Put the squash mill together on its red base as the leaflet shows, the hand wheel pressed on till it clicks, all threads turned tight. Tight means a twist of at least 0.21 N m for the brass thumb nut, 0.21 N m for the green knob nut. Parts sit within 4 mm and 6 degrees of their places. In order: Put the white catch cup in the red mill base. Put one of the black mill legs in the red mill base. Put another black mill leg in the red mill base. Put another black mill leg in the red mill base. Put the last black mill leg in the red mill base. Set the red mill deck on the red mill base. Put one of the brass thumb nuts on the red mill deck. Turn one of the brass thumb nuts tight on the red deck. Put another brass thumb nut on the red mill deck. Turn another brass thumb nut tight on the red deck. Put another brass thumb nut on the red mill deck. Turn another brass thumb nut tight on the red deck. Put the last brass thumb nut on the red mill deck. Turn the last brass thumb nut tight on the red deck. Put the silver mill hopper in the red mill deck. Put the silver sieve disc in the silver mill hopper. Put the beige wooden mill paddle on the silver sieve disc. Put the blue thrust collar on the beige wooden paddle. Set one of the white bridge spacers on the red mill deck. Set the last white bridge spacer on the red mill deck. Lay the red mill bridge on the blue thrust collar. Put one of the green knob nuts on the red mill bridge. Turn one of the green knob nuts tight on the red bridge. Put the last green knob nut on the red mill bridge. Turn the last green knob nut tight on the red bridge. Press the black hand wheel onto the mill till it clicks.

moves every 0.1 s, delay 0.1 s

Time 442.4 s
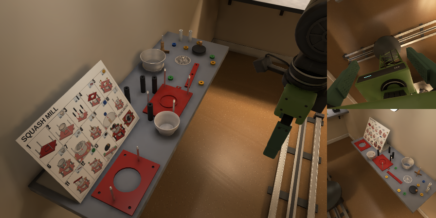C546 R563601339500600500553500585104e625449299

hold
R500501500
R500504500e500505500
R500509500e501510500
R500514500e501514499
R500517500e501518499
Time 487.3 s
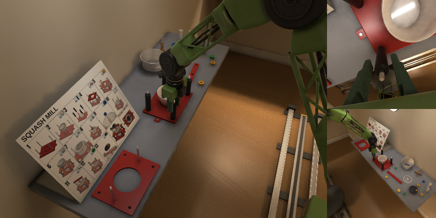C546 R515692443501600500557500582038e573546387

R500481500
R500470499
R499464496500502500504
R495468486500507500500
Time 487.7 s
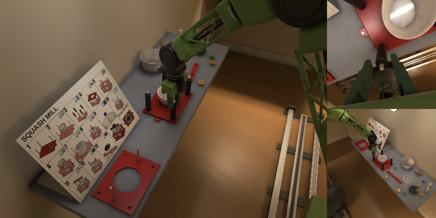C546 R514682443500600500557500582038e578542382

R491476474500513500500
R487486462500519500500
R485494454500523500500
R483500451499524500500
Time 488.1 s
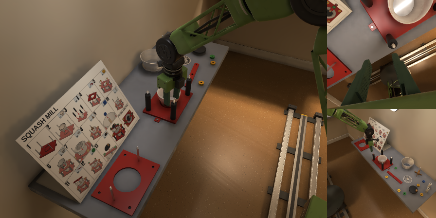C546 R510673430500600500575500567042e579537371

R483501452499524500500
R484503452500524500500
R484507451500524500500
R484510452499524500500
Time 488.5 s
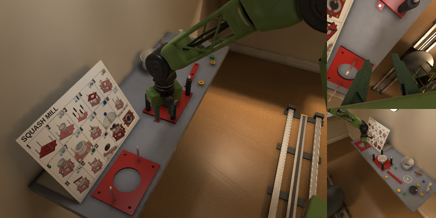C546 R503674408500600500594500535042e576535361

R484513454499524500500
R484516454500524500500
R484518454500523500500
R485520455500522501500
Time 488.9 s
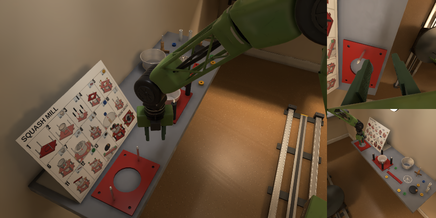C546 R496680388500600500600500499042e569536352

R486520457500522501500
R486518460499521500500
R488517464499518500500
R491513474500513500500
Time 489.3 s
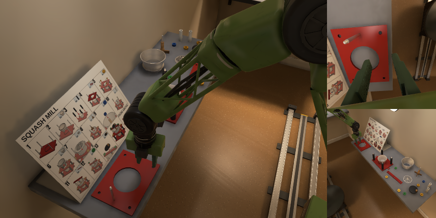C546 R489688370500600500595500468042e561539345

R495507484500508500500
R497503493
hold
hold
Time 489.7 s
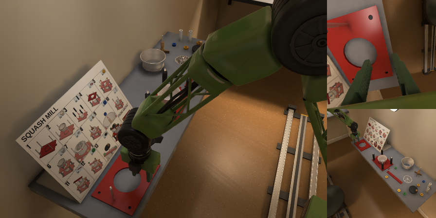C546 R487691363500600500591500458042e559540343

hold
R500507500
R500516500
R500525500500501500500
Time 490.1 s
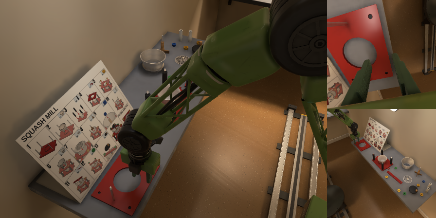C546 R487695363500600500591500458042e557541344

R500529500
R500529500
R500526500
R500518500
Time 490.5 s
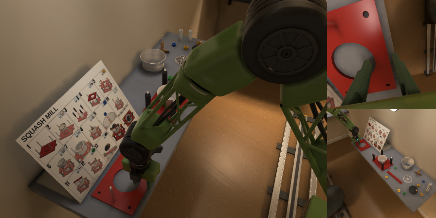C546 R487707363500600500590500457042e549547346

R501512500
hold
R500501500
R500500500500500500460
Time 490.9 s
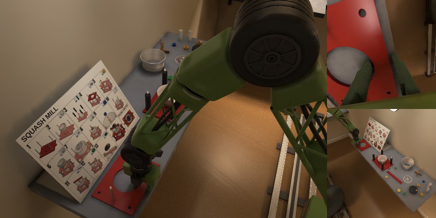C546 R487710363500600500590500457042e547549347

R500500500500500500460
R500500500500500500460
hold
hold
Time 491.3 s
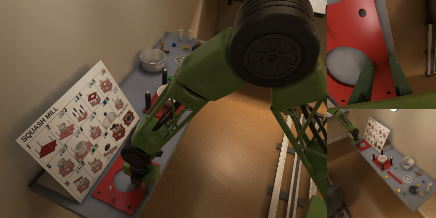C546 R487710363500600500591500457030e547549347

hold
hold
hold
R500490501
R501479503
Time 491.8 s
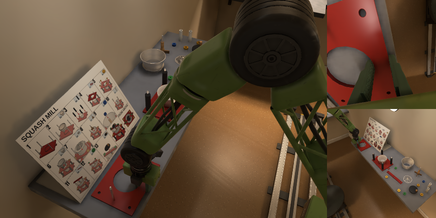C546 R487709364501600500591499457030e547548347

R505469513
R509464525
R512465535
R515469540
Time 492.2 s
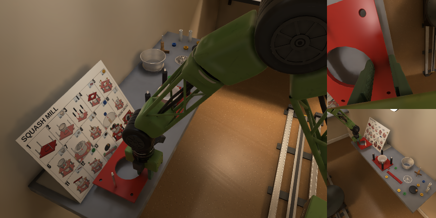C546 R491695373500600499590499457030e559541350

R515472542
R515472542
R515473542
R516475543
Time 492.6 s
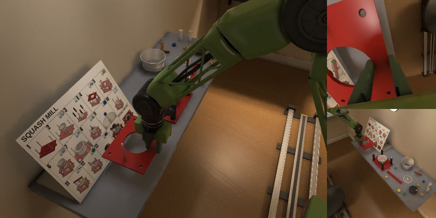C546 R498683392501600499591499457030e570537356

R516476544
R517478545
R517480546
R517483546
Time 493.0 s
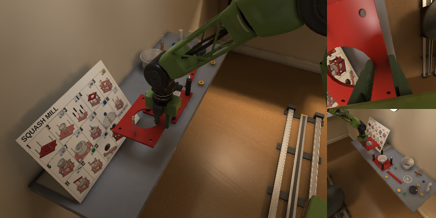C546 R506674411501600499591499457030e578535363

R517485547
R518488548
R517492548
R517495548
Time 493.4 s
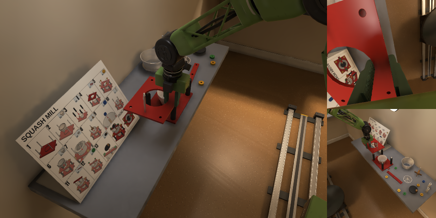C546 R513669432500600499591499457030e583536373

R518498549
R518499549
R517502546
R515505542
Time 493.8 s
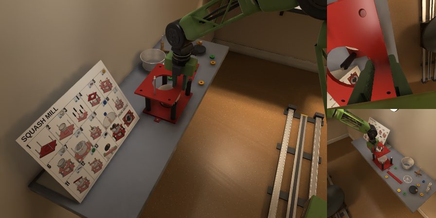C546 R521669453501600499591499457030e585539384

R511507530
R506508516
R502504506
hold
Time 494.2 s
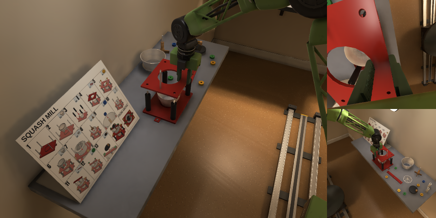C546 R525672462501600499590499457030e585542390

hold
R499499500501500502500
R500499500
hold
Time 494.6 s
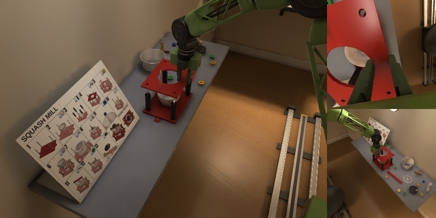C546 R525672462500600500590500457030e586542390

R500500500
R499508499
R499516499
R500517499
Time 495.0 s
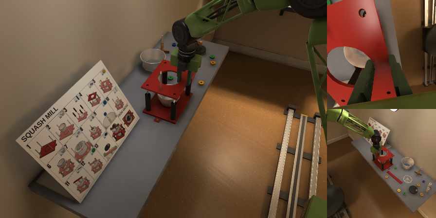C546 R525676462500600500590500457030e584543391

R500514500
R500511500
R499510500
R500509500
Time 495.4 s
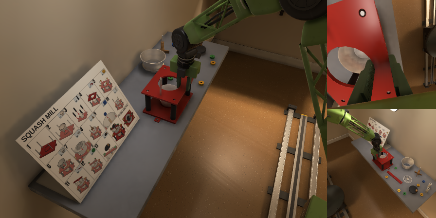C546 R525682462500600500590500457030e582545394

R500508500
R500504500
hold
hold
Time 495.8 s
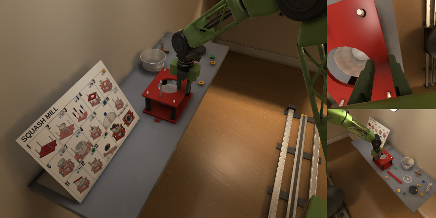C546 R525685462500600500590500457030e582546395

R500500501500500500512
hold
hold
hold
R500499499
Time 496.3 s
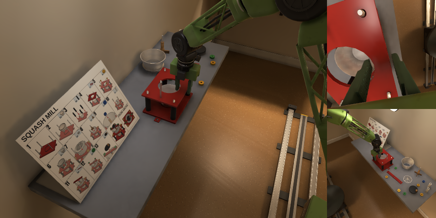C546 R525685462500600500591500458042e582546395

R500492499
R500484499500499500500
R502476494500496500500
R505473487500493500500
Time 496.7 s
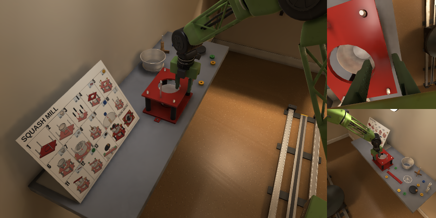C546 R525680461500600500591500459042e584543391

R509478479500489500500
R511488474500485500500
R511496472500484500500
R511500473500486500500
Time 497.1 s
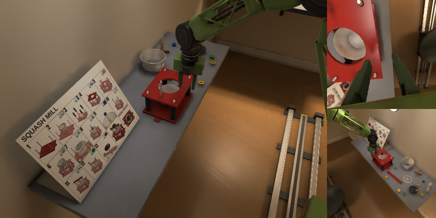C546 R529672452499600500597501477042e590537382

R508502480499489500500
R506502487499493500500
R502502495500496500500
R501500498
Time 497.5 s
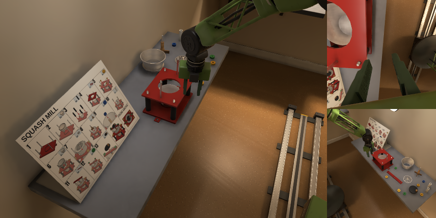C546 R532673444499600500600501491042e592535379

hold
R500500500
hold
hold
B500498500
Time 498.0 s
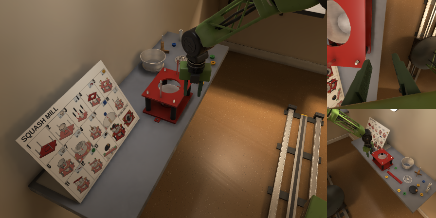C546 R532673444499600500600501492042e592535378

B502490498
B504478496
B506466493
B508456491
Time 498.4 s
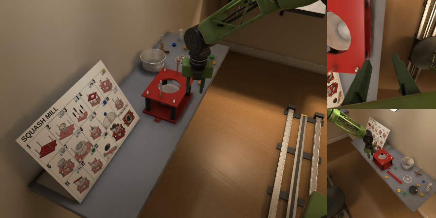C546 R537673453499600500600501490042e596535387

B510448490
B512443489
B513440488
B513440488
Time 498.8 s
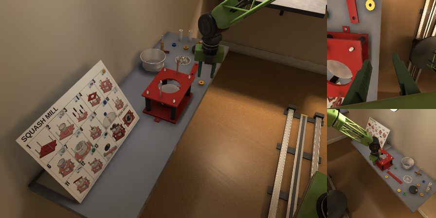C546 R552673480499600500599501487042e609535412

B513441489
B513445489
B513451490
B511460492
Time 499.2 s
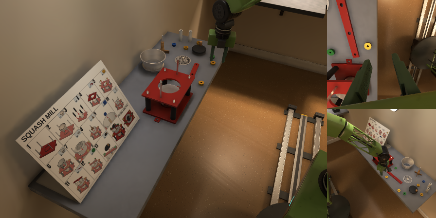C546 R568673507499600500599501484042e622535437

B508469494
B505480496
B502491498
hold
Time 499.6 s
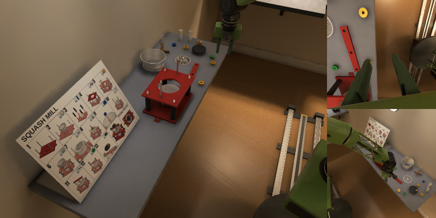C546 R574673517499600500598501482042e627535447

hold
hold
hold
R497503498500494500497
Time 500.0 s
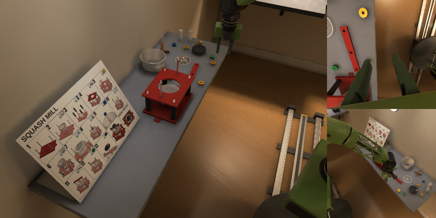C546 R574673517499600500598501482042e627535446

R492506495500487500500
R487511492500478500500
R484514490500471500500
R481516489500467500500
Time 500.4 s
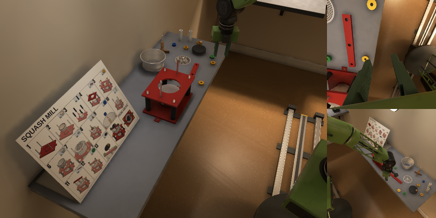C546 R569677514499600500599501514039e623536447

R480516488500465500500
R480516488500465500500
R480517488500465500500
R480518488500465500500
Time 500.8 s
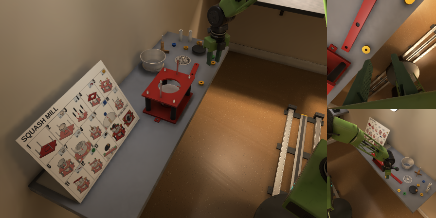C546 R560684509500600500578500562039e615540448

R481519488500466500500
R482522489500469500500
R484523490500473500500
R490520494500482500500
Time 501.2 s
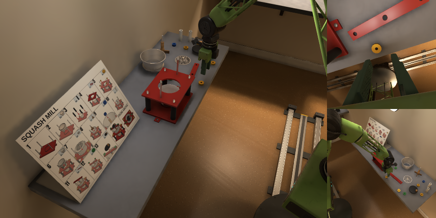C546 R552694504500600500541500591039e607544450

R496515497500491501500
R499508499
hold
hold
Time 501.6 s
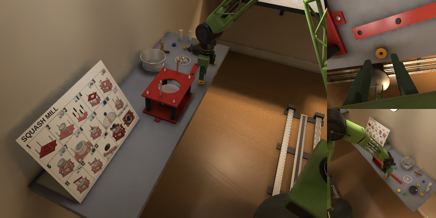C546 R551698503500600500533501594039e604546451

hold
R500507500
R499515499501500499500
R499521499
R500522499
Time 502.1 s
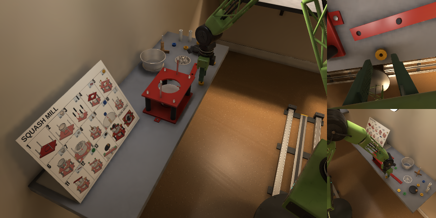C546 R551702503500600500533500594039e601549453

R501518500
R500512500
R500506500
hold
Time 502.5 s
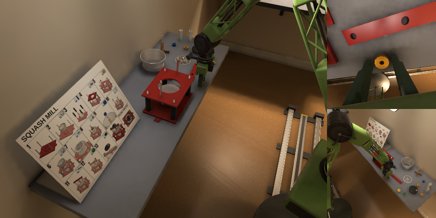C546 R551709503501600500534499594039e599552456

hold
R500499500500500500461
hold
hold
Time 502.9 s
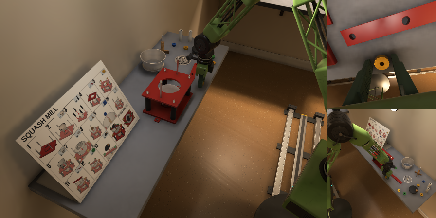C546 R551709503501600500534499594033e599552456

hold
hold
hold
hold
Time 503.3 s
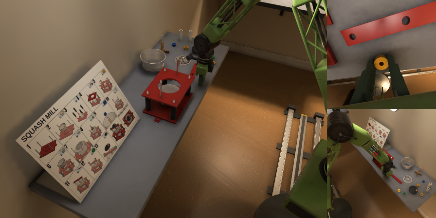C546 R551709503501600500534499594025e599552456

hold
R500490500
R500479500
R500465500500498500500
R499457499500496500500
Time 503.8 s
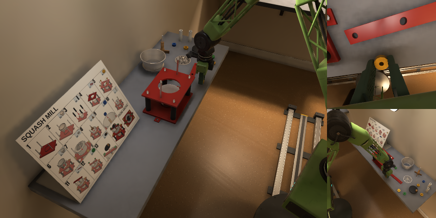C546 R551703503500600501533499594025e603547452

R498450497500493500500
R497449497500488500500
R496451495500480500500
R494454492500473500500
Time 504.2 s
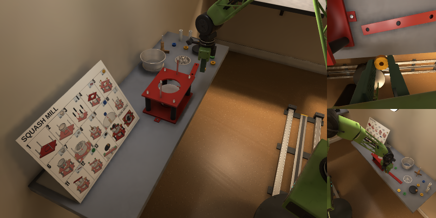C546 R550681502500600501518499598025e612538442

R492465491500468500500
R491477491500465500500
R491487490500464500500
R491493490500465500500
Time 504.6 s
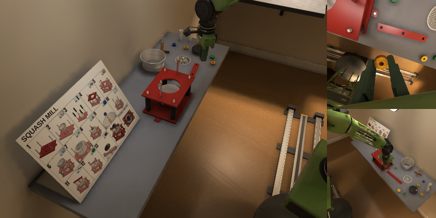C546 R546667498500600501469499595025e615535435

R491497490500465500500
R491499490500464500500
R491500490500464500500
R492500490500465500500
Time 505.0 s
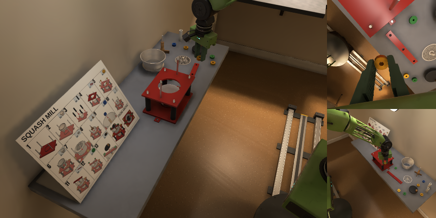C546 R542666493500600501424499565025e614534433

R492500490500465500500
R491500490500464500500
R491500490500464500500
R492500490500465500500
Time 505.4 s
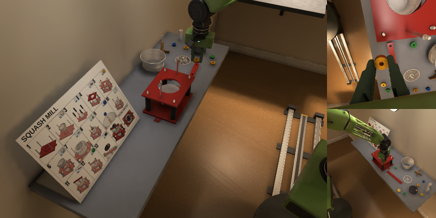C546 R538666489499600501401499516025e612534431

R492500490500465500500
R491501490500465500500
R491501490500466500500
R492501491500468501500
